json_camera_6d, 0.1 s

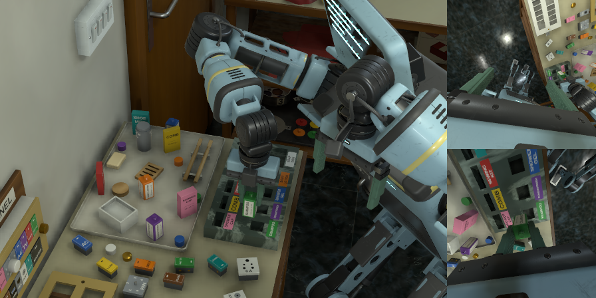R 63 114 1627, -3 76 65, 96 19 -18, 29. L 211 58 1214, -3 76 65, -68 -49 54, 110. Base. Camera 1255, 3 -76 -64
{"right": {"position": [0.063, 0.114, 1.627], "rotation": [0.262, -0.617, 0.742, 0.965, 0.194, -0.180], "gripper": 0.029}, "left": {"position": [0.211, 0.058, 1.214], "rotation": [-0.732, 0.422, -0.535, -0.681, -0.491, 0.544], "gripper": 0.110}, "base": [0.000, 0.000, 0.000]}

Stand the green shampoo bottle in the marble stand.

{"right": {"position": [0.080, 0.131, 1.635], "rotation": [0.220, -0.624, 0.750, 0.975, 0.166, -0.147], "gripper": 0.025}, "left": {"position": [0.211, 0.058, 1.214], "rotation": [-0.732, 0.422, -0.535, -0.681, -0.491, 0.543], "gripper": 0.110}, "base": [0.000, 0.000, 0.000]}
